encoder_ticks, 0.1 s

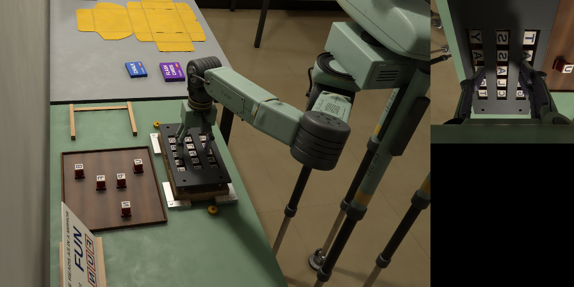R joints -59 107 86 133 75 81 -163, 570 -54 76, 1 0 -100, 100 0 1, 67. Torso joints 619. Base. Camera 881 838 879, -30 -71 -63, -95 28 14
1374,3268,3025,3559,2900,2974,192,67,619,0,0,2048

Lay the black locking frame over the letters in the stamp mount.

1375,3266,3031,3560,2905,2970,191,58,619,0,0,2048
